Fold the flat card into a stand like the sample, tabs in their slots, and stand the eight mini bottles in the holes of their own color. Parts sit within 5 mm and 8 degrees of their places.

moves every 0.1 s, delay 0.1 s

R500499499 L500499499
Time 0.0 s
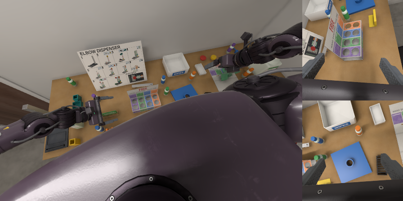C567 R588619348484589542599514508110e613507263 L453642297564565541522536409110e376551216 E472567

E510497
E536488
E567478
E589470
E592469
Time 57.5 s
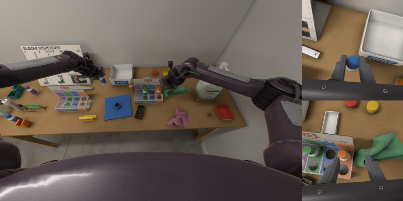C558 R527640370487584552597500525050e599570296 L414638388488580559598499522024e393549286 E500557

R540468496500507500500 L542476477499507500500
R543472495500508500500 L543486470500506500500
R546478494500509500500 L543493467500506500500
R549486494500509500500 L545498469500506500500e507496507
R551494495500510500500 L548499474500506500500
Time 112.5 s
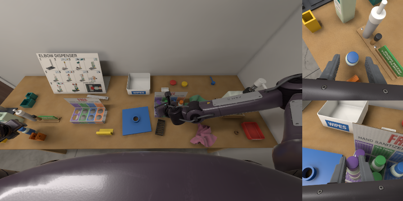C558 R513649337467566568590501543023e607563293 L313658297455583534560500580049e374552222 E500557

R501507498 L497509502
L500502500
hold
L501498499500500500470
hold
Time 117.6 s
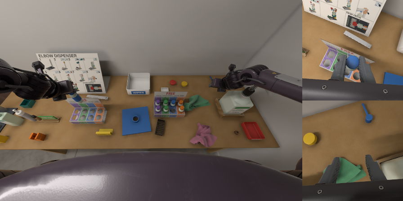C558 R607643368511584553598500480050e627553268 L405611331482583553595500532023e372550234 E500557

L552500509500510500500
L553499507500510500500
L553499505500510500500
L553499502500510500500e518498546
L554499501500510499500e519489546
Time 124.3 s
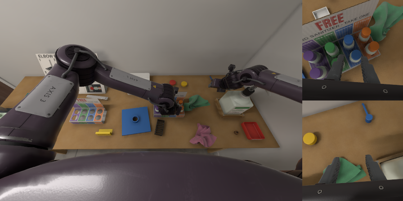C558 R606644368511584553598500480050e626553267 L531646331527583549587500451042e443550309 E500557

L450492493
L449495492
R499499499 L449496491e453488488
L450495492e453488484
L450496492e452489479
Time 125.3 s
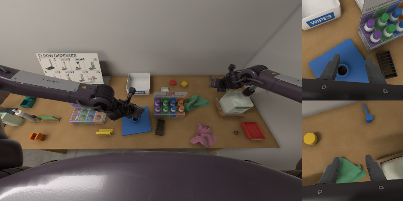C558 R606643368511584553598500480050e627553267 L484640324527583549587500452049e397545290 E500557

hold
hold
hold
hold
hold
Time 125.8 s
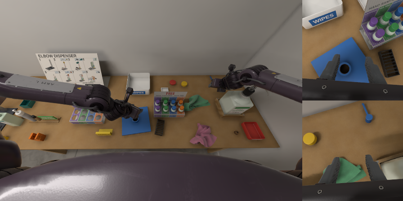C558 R606644368511584553598500480050e627553267 L482640323527583549587500452049e395545289 E500557

hold
hold
hold
L499499499
hold
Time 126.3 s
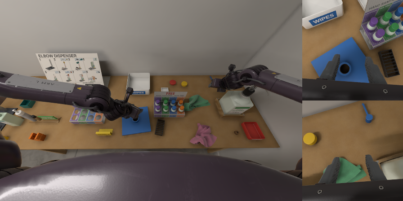C558 R606644368511584553598500480050e627553267 L482640323527583549587500452049e395545289 E500557

hold
hold
hold
hold
hold
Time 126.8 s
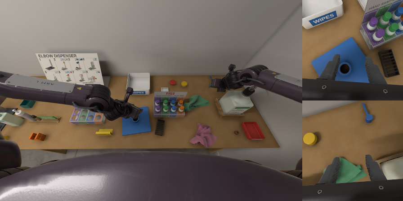C558 R606644368511584553598500480050e627553267 L482640323527583549587500452049e395545289 E500557

done
